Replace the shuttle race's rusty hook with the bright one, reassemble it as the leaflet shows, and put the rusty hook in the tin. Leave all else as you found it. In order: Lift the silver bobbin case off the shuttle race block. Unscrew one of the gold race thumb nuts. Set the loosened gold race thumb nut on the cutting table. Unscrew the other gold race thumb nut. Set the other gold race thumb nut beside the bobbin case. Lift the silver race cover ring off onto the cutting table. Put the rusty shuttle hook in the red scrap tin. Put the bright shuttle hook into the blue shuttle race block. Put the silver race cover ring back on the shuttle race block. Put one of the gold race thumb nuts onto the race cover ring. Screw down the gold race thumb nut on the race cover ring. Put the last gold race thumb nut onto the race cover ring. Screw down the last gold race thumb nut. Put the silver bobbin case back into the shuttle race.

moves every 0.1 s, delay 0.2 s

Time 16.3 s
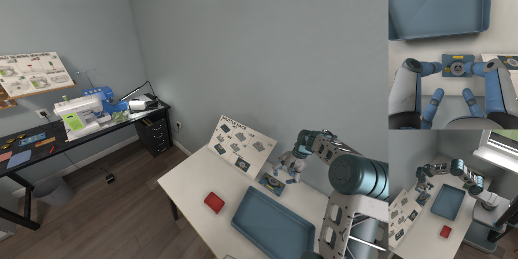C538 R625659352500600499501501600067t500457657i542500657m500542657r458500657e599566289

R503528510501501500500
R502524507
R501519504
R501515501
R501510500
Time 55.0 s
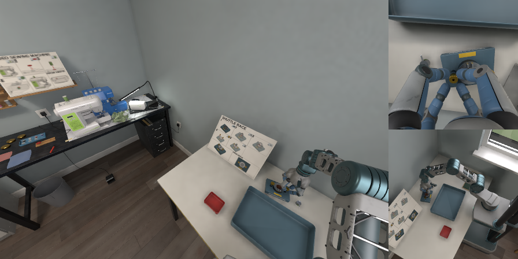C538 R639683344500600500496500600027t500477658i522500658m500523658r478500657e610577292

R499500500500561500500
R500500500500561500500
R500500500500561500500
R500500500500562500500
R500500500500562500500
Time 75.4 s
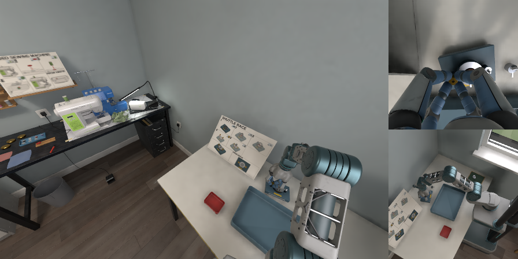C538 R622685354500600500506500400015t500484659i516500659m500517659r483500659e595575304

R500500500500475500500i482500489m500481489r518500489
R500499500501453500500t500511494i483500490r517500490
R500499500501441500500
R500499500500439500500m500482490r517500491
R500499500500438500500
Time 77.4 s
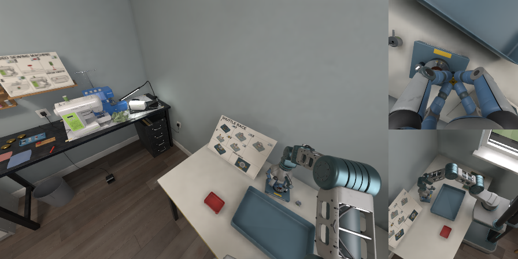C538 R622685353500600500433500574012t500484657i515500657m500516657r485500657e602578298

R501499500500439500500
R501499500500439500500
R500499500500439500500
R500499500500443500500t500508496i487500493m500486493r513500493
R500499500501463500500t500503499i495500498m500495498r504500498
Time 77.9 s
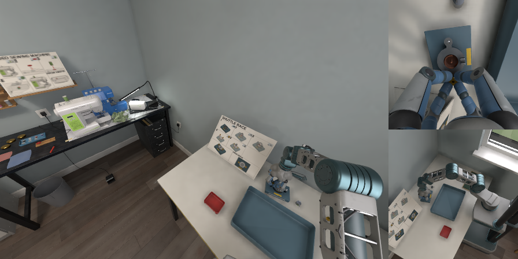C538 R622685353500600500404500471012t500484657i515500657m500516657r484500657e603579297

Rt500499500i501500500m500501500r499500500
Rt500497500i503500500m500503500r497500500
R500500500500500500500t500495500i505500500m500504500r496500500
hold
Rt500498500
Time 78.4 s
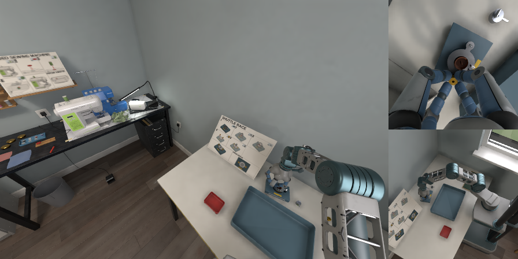C538 R622685353500600500426500433017t500482657i518500657m500518658r482500657e604580296

Rt500499500i502500500m500503500r498500500
Rr498500500
Rt500499500i501500500
Ri501500500
hold
hold
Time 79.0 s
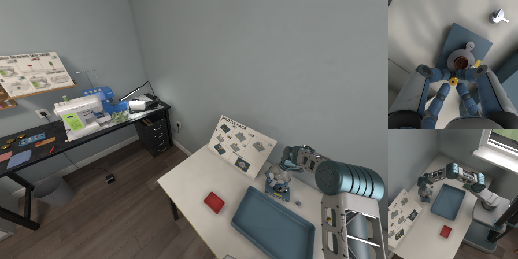C538 R622685353500600500426500433026t500478657i522500657m500523658r478500657e604580296

R500497500500525500500
R500494500500550500500e499497499
R500495500500560500500
R501498500500561500500
R500500500500562500500
R500500500499562500500
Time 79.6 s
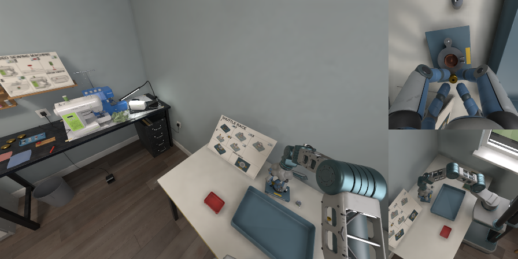C538 R622683353500600501400500495026t500478657i522500657m500523658r478500657e603579296

R500500499499561500500
R500500500500561500500
R500500500500562500500
R500499500500562500500
R500500500500561500500
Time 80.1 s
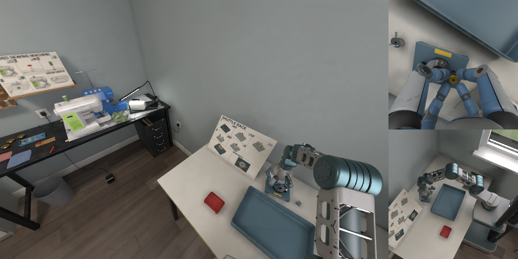C538 R622683353500600500452500588026t500478657i522500657m500523658r478500657e601577298

R500500500500561500500
R500500500500561500500
R500500500500561500500
R500500500501562500500
R500500500501562500500
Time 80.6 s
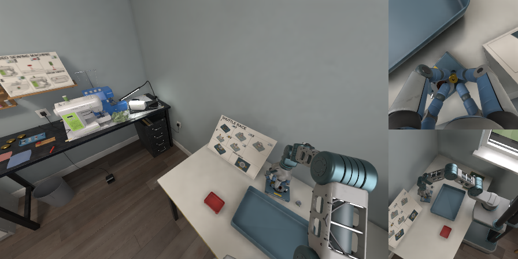C538 R622683353500600500558500581026t500478657i522500657m500523658r478500657e600575300

R500500500500561500500
R500500500500561500500
R500499500500561500500e499499501
R500500500500561500500
R501501499500562500500
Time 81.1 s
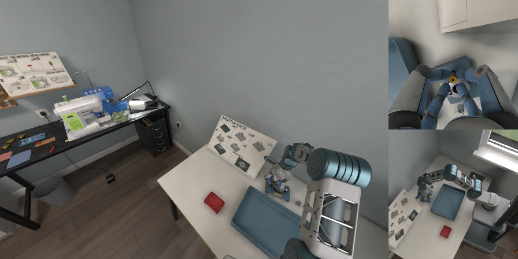C538 R622683353500600500598500482026t500478657i522500657m500523658r478500657e597574301

R500503500500562500500
R499503500500561500500
R500504500500557500500t500504500i495500500m500494499r505500500
R500503500500537500500
Rt500504500i495500500
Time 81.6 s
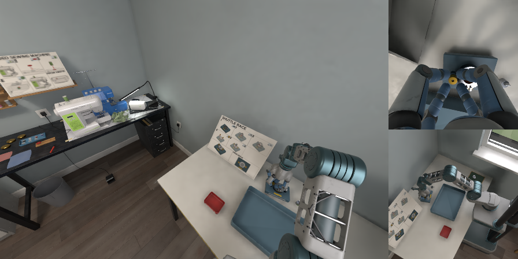C538 R622684353500600500527500404026t500478657i522500657m500523658r478500657e596574303

Rt500504500i495500500m500495500r505500500
Rt500504500i495500500m500496500r501500500
Rt500500501i495500500m500501500
Rt500503498i494500496m500494496r507500496
Rt500507495i489500493m500488493r513500493
R500500500500496500500t500508495i488500492m500487493r515500492
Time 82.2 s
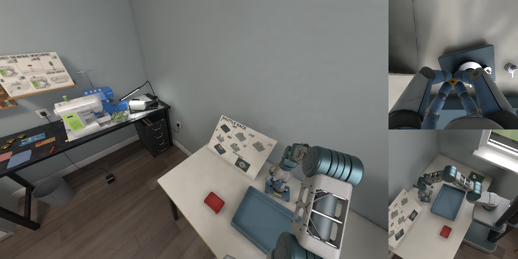C538 R622685353500600500506500400016t500483658i516500659m500517658r482500658e595575304

R500499500500475500500r513500494
R500499500500453500500i488500494m500489495
R500499500500441500500i487500494m500488494r514500494
R500499499500439500500t500508496i486500492m500486493r515500492
R500499499500438500500t500509496i484500491m500484492r517500491
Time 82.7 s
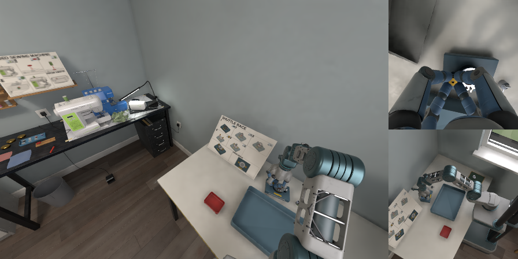C538 R622685353500600500549500413013t500484656i515500657m500516656r483500657e596575303

R500499499500438500500t500510495i483500490r518500490
R500499499500439500500
R500499499500439501500
R500499499500438501500
R500499499500438500500
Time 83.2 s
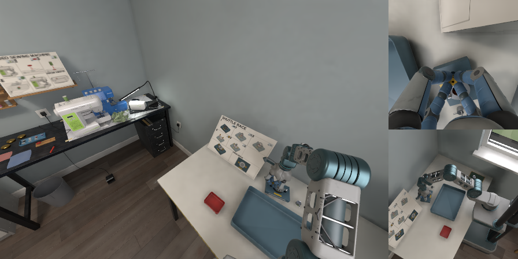C538 R622685353501600500600499506012t500484656i515500657m500515657r484500657e598575302

R500499499500439500500
R501499499500439500500
R501499499500439500500
R501499500500439500500
R501499500500438500500
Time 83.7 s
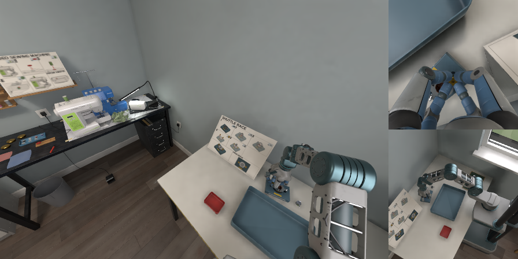C538 R622685353500600500537500593012t500484656i515500657m500515657r484500657e600576300

R501499500500438500500
R501499500500439500500
R501499500500439500500e504505494
R501499500500438500500
R501499500500438500500
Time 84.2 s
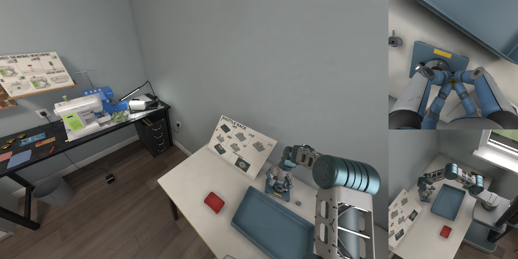C538 R622685353500600500433500574012t500484656i515500657m500515657r484500657e602577298

R501499500500439499500
R501499500501439500500m500483491
R501499500501439500500
R500499500500443500500t500507497i487500493m500487493r513500493
R500499500500463499500t500502499i496500498m500496498r505500498
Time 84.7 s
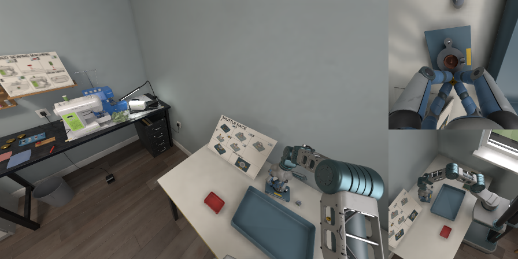C538 R622684353500600500404499471012t500484656i515500657m500516657r484500657e603579296

Rt500499500i501500500m500501500r499500500
R500499500500498500500t500497500i503500500m500503500r497500500
Rt500496500i504500500m500504500r496500500
hold
R500500500t500499500i503500500m500503500
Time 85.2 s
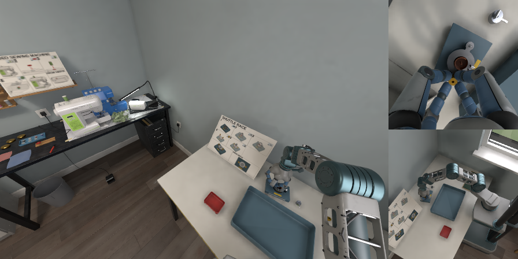C538 R622684353500600500426500433017t500482656i518500657m500518657r481500658e603580296

Rt500499500i503500500
Rt500499501m500502500r499500500
Rt500498501r499500500
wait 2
R500497500500525500500
R500495500500550500500
R500496500500560500500
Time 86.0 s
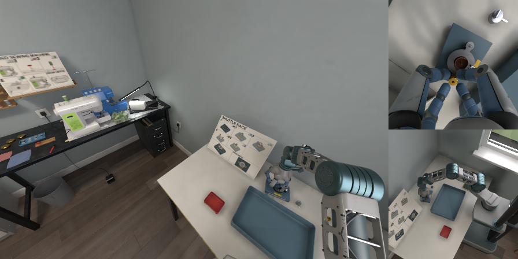C538 R622684353500600500426500433025t500478657i522500657m500522657r478500658e603580296

R500498500500561500500
R500499500500562500500
R500500500500562500500
R500500500500561500500
R500500500500561500500e499499501
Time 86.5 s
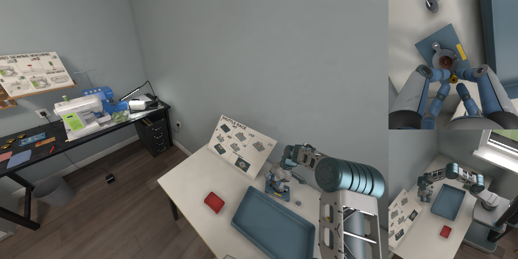C538 R622683353500600500404500529025t500478657i522500657m500522657r478500658e602577297

R500500500500561500500
R500500500500562500500
R500500500500562500500
R500500500500561500500
R500500500500561500500
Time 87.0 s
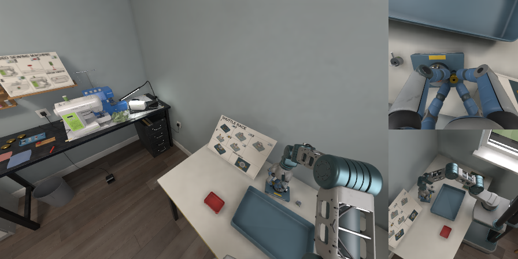C538 R622683354500600500484500599025t500478657i522500657m500522657r478500658e601576298

R500500500500561500500
R500500500500561500500
R500499499501562500500
R500499500501562500500
R500500500500561500500
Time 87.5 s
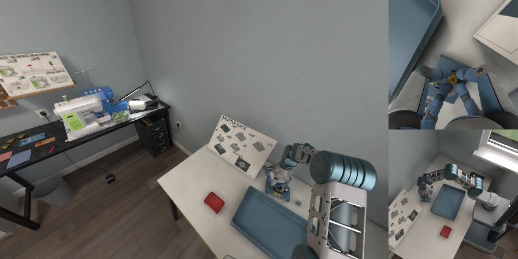C538 R622683353500600500582500557025t500478657i522500657m500522657r478500658e599575300

R500500500500561500500
R500500500500561500500
R500501500500561500500
R500503500500562500500
R500504500500562500500
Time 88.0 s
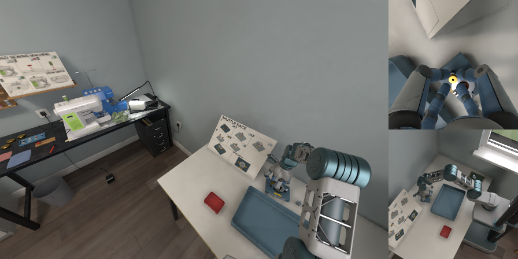C538 R622683353500600500587500451025t500478657i522500657m500522657r478500658e597574302

R500503500500557500500t500505500i496500500m500496500r505500500
R500502500500536500500
R500500500500514499500t500505500m500496500r505500500
R500500499t500505500i496500500m500496500r505500500
Rt500505500i496500501m500496501r501500500
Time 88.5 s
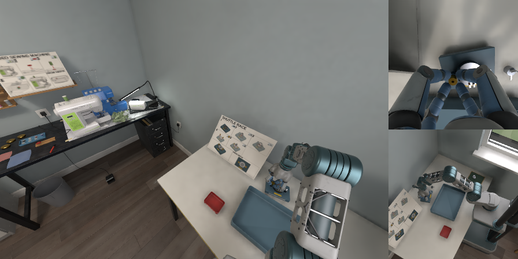C538 R622684353500600500508500400019t500481658i520500657m500520657r481500658e595574304

Rt500500499i496500500m500496500
Rt500500499i498500500m500501500
Rt500507497i494500497m500493496r510500496
Rt500512495i488500493m500487493r516500492
hold
R500500500500496501500t500511495i488500493m500486493r515500492
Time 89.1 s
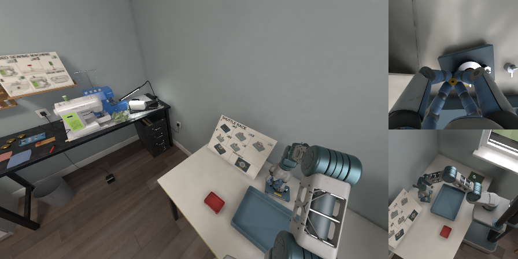C538 R622684353500600500506500400014t500484658i516500658m500517657r483500658e594574304

R500500500500475501500t500512494i486500492m500485492r517500491
R500499499500452500500e507499496
R500499499500441500500t500513494i485500492m500483491r518500491
R500500499500439500500t500513493i484500491m500482490r519500490
R500499499500439500500
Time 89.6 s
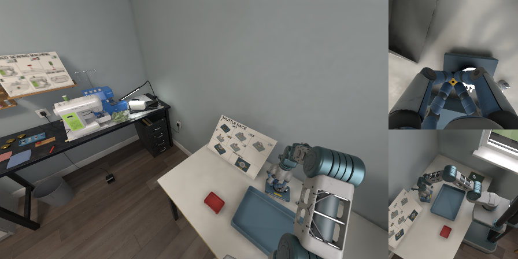C538 R622684353500600500550500413012t500485658i515500657m500516657r484500658e596574303

R500499499500438500500
R501499499500438500500
R501499499500439500500
R501499499500439500500
R501499499500439500500
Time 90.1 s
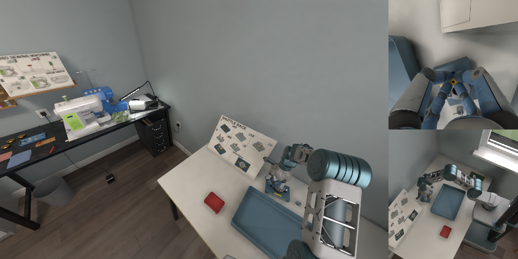C538 R622684353500600500600500507012t500485658i515500657m500516657r484500658e598575301

R501499500500439500500
R501499500500438500500
R501499500500438500500
R501499500500439500500
R501499500500439500500
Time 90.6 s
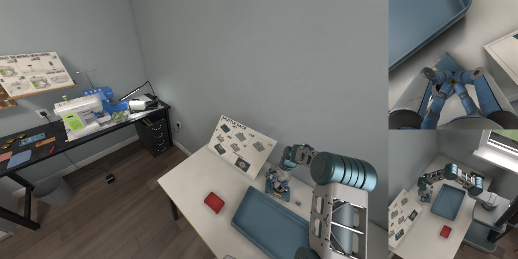C538 R622684353500600500537500593012t500485657i515500657m500516657r484500658e600576300

R501499500500439500500
R501499500500438500500
R501499500500438500500
R501499500500439500500
R500499500501439500500
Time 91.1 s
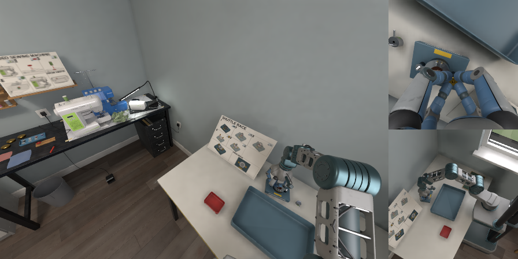C538 R622684353500600500432500573012t500485657i515500657m500516657r484500658e602577298

R500499500501438500500e504505494
R500499500500438500500
R500499500500439499500
R500500500500443499500t500510496i488500494m500486493r514500493
R500499500500463500500t500503499i496500498m500495498r505500498
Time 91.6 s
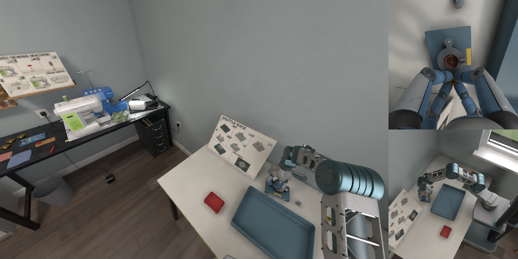C538 R622684353500600500404500471012t500485657i515500657m500516657r484500658e603580296

Rt500499500i501500500m500501500r499500500
R500500500500498500500t500497500i503500500m500503500r497500500
Rt500495499i505500499m500505499r495500499
Rt500493499i507500500m500506499r494500499
Rt500495500i504500501m500504500r496500500
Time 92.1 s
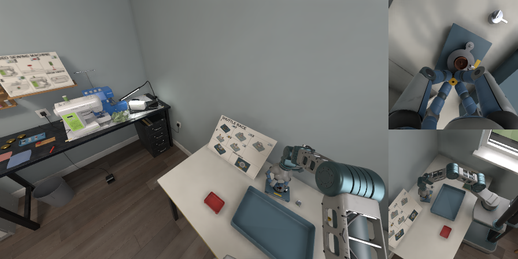C538 R622684353500600500426500433017t500482658i517500657m500519658r481500658e604580295

Rt500498500r498500500
hold
hold
R500497500500525500500m500499500
R500495500500550500500
R500496500500561500500i501500500
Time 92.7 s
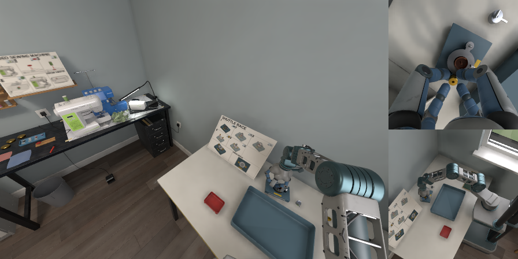C538 R622684353500600500423500436027t500477657i522500658m500523657r477500658e603580295

R500499500500561500500
R501500500500561500500
R500500500500561500500
R500500500500562500500
R500500500500562500500
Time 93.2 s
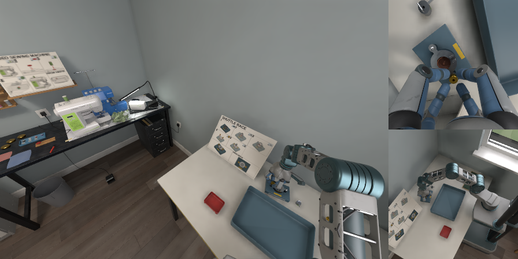C538 R622683353500600500408500539026t500477657i523500658m500522657r477500657e602578297

R500500500500561500500
R500500500500561500500
R500500500500562500500
R500500500500562500500e499499501
R500499500500561500500
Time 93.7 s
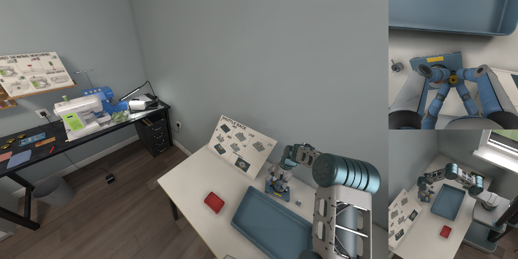C538 R622683353500600500495500600026t500477657i523500658m500522657r477500657e601576299

R501500499500561500500
R500500500501561500500
R499500500501561500500
R500499500500562500500
R500500500500562500500
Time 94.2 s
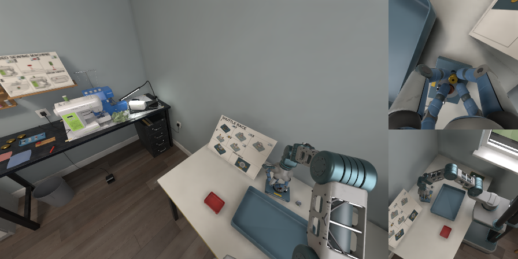C538 R622683353500600500588500548026t500477657i523500658m500522657r477500657e599575300

R500500500500561500500
R500500499500561500500
R501501500500561500500
R500502500500561500500
R500503500500562500500
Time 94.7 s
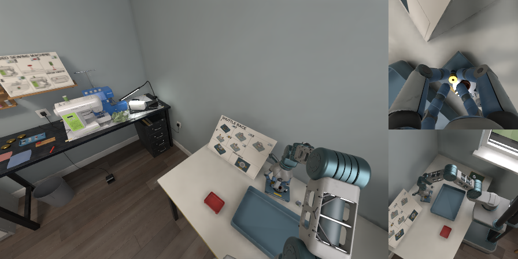C538 R622683353500600500581500441026t500477657i523500658m500522657r477500657e597574302

R500503500500558500500t500505500i494500500m500495500r505500500
R500502500500536500500
R500500500500514500500t500505500i494500500r505500500
Rt500505500i494500500m500495500r505500500
Rt500505500i494500500m500495500r505500500
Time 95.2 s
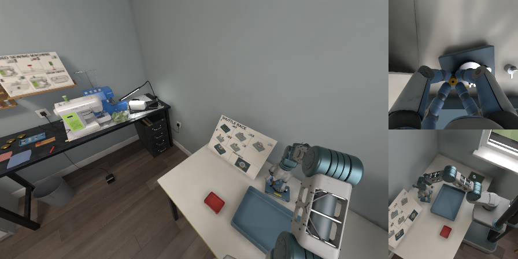C538 R622684353500600500506500400018t500481657i518500658m500519657r481500658e595574304

Rt500500499i499500500m500498500r501500500
Rt500504497i492500495m500493496r507500496
Rt500509495i485500491m500486492r514500492
R500501500500495500500t500513493i480500488m500482489r519500489
R500500500500475499500t500512494i482500490m500483490
R500499500500453500500
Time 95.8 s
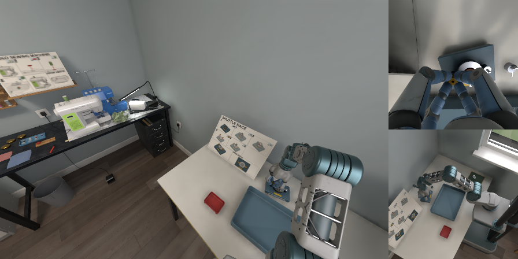C538 R622684353500600500505500400013t500484657i515500658m500516657r483500658e595574304

R500499500500441500500
R500499499500438500500
R500499499500438500500
R500499499500439500500
R500499499500439501500
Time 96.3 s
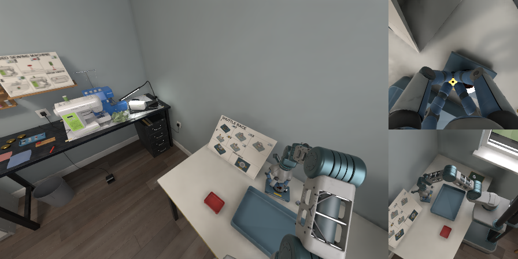C538 R622684353500600500575500434012t500484657i515500657m500515657r484500657e596574303

R500499499500438501500e508503494
R501499499500438500500
R501499499500439500500
R501499499500439500500
R501499499500439500500
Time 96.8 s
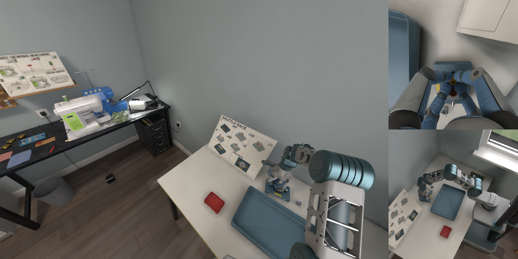C538 R622684353500600500592500540012t500484657i515500657m500515657r484500657e599575300

R501499500500439500500
R501499500500438500500
R501499500500438500500
R501499500500439500500
R501499500500439499500
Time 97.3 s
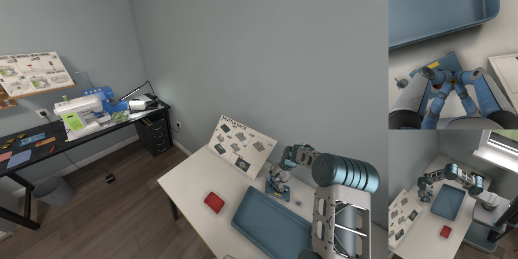C538 R622684353500600500504500600012t500484657i515500657m500515657r484500657e601576299

R501499500500439499500
R501499500500439500500
R501499500500438500500
R501499500500438500500
R501499500501439500500
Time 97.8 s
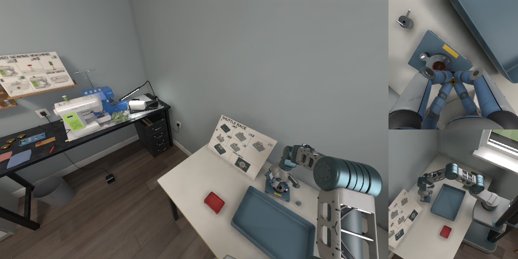C538 R622684353500600500412500548012t500484657i515500657m500516657r484500657e602578297

R501499500501439500500
R500499500500442500500t500508496i486500492m500487493r513500493
R500499500500463500500t500503499i495500498m500496498r505500498
R500499500500486500500t500499500i501500500m500501500r499500500
Rt500497500i503500500m500503500r497500500
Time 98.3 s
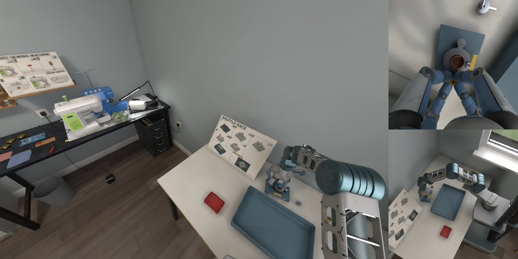C538 R622684353500600500418500443012t500484657i515500657m500516657r484500657e603579296

R500500500t500495500i505500500m500504500r496500500
hold
Rt500498500i505500500
Rt500499500i503500500m500502500
Rt500499500r499500500
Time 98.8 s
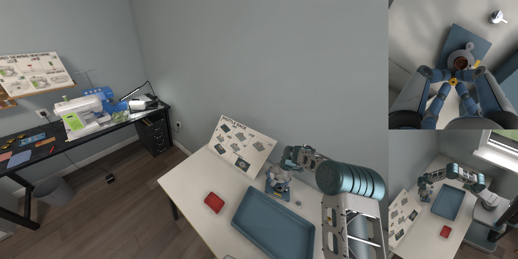C538 R622684353500600500426500433021t500480657i519500658m500520657r480500657e603580296

Rr499500500
Rm500501500
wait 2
R500498500500525500500e501501498
R500496500500550500500t500499500
R500496500500561500500
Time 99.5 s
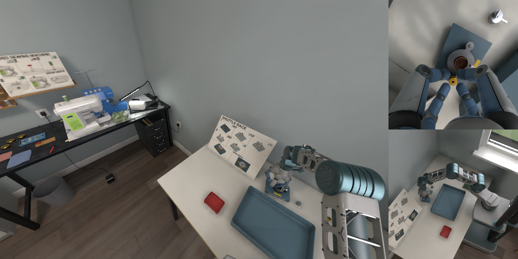C538 R622684353500600500423500436025t500478657i522500658m500522657r478500658e603580296

R500499500500561500500
R500500500500561500500
R500500500500562500500
R500500500500562500500
R500500500500561500500
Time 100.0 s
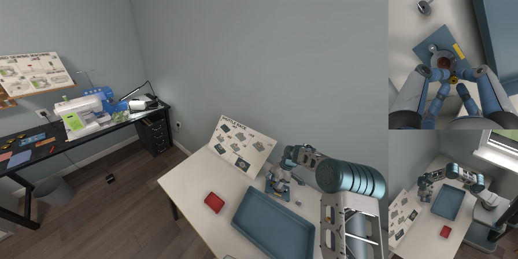C538 R622683353500600500408500539026t500477657i522500658m500522657r478500658e603578296

R500499500500561500500
R500499500500561500500
R500500500500562500500
R500501500500562501500
R500500500500561501500
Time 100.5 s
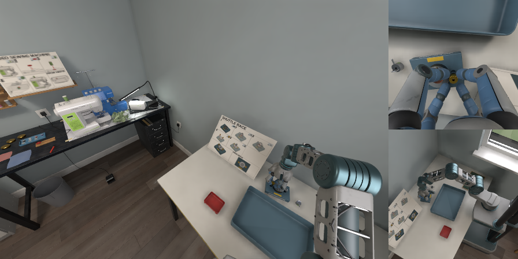C538 R622683353500600500495500600026t500477657i522500658m500522657r478500658e601576298

R500499500500561500500
R500499500500561500500
R500500500500561500500
R501500499500562500500
R500500499500562500500
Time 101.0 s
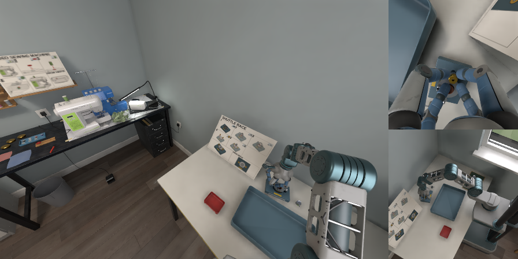C538 R622683353500600500588500548026t500477657i522500658m500522657r478500658e599575300

R500500500500561500500
R500500501500561500500
R500501500500561500500e498500502
R500502500500561500500
R500503500500562500500
